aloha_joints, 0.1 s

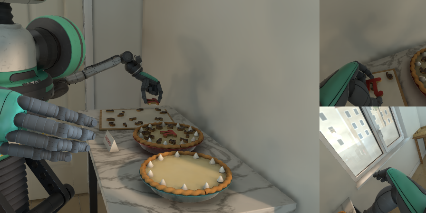R joints -10 43 42 134 -96 61 -124, 420 -284 327, 35 85 -39, 93 -35 7, 96, tips 15 -12 123, 21 106 124, 4 106 125, -13 107 122, -28 104 102. L joints -42 31 78 104 71 -73 5, 180 667 110, 21 -22 -95, -69 -72 1, 32, tips 15 -13 124, 15 -76 125, 6 -45 64, -10 -42 57, -22 -41 52. Torso joints 307. Base. Camera 704 -653 473, -34 90 -27, 93 36 3
[-0.737, 0.534, 1.362, 1.812, 1.236, -1.273, 0.090, 0.34, 0.015, -0.013, 0.124, 0.015, -0.076, 0.125, 0.006, -0.045, 0.064, -0.010, -0.042, 0.057, -0.022, -0.041, 0.052, -0.173, 0.746, 0.725, 2.337, -1.669, 1.070, -2.158, 1.00, 0.015, -0.012, 0.123, 0.021, 0.106, 0.124, 0.004, 0.106, 0.125, -0.013, 0.107, 0.122, -0.028, 0.104, 0.102, 0.307, 0.000, 0.000, 0.000]

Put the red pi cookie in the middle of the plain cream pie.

[-0.734, 0.548, 1.248, 2.008, 1.079, -1.271, 0.318, 0.18, 0.015, -0.021, 0.123, 0.016, -0.068, 0.124, 0.006, -0.045, 0.064, -0.010, -0.043, 0.057, -0.021, -0.040, 0.053, -0.173, 0.746, 0.725, 2.337, -1.668, 1.070, -2.159, 1.00, 0.015, -0.012, 0.123, 0.021, 0.106, 0.124, 0.004, 0.106, 0.125, -0.013, 0.107, 0.122, -0.028, 0.104, 0.102, 0.307, 0.000, 0.000, 0.000]
